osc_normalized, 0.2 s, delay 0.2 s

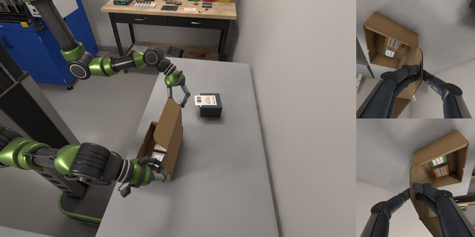R 581 -158 182, 34 56 -76, -87 49 -3, 0, tips 0 -12 144, 12 3 144, -12 5 145. L 596 149 183, 28 -60 -75, 92 39 3, 0, tips 0 15 144, 12 0 144, -12 -3 146. Base. Camera 694 -420 753, -12 65 -75, 98 18 0

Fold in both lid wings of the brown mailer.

[-0.036, 0.035, 0.000, 0.047, 0.025, -0.206, 1.00, 0.000, 0.000, 0.000, 0.000, 0.000, 0.000, 0.000, 0.000, 0.000, -0.038, -0.029, 0.000, -0.041, 0.032, 0.208, 1.00, 0.000, 0.000, 0.000, 0.000, 0.000, 0.000, 0.000, 0.000, 0.000, 0.000, 0.000, 0.000]
